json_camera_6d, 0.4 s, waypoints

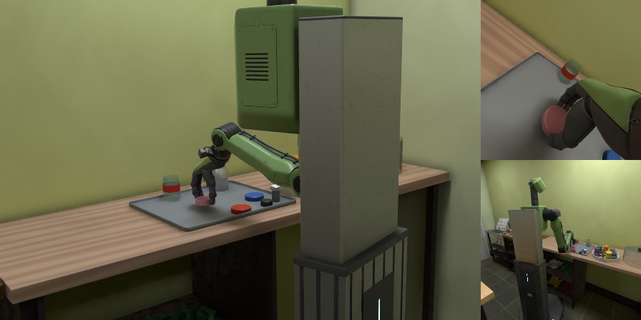R -104 111 1693, 3 98 21, -58 -15 80, 53, tips 15 11 124, 24 79 126, 7 79 125, -10 40 61. Base. Camera 496, -3 -98 -21
{"arm": {"position": [-0.104, 0.111, 1.693], "rotation": [-0.812, 0.146, -0.566, -0.583, -0.149, 0.798], "gripper": 0.053, "thumb": [0.015, 0.011, 0.124], "index": [0.024, 0.079, 0.126], "middle": [0.007, 0.079, 0.125], "ring": [-0.010, 0.040, 0.061]}, "base": [0.000, 0.000, 0.000]}

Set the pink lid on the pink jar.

{"arm": {"position": [-0.062, 0.060, 1.723], "rotation": [-0.923, 0.120, -0.364, -0.381, -0.179, 0.907], "gripper": 0.038, "thumb": [0.016, 0.034, 0.121], "index": [0.022, 0.067, 0.124], "middle": [0.006, 0.068, 0.123], "ring": [-0.010, 0.041, 0.058]}, "base": [0.000, 0.000, 0.000]}
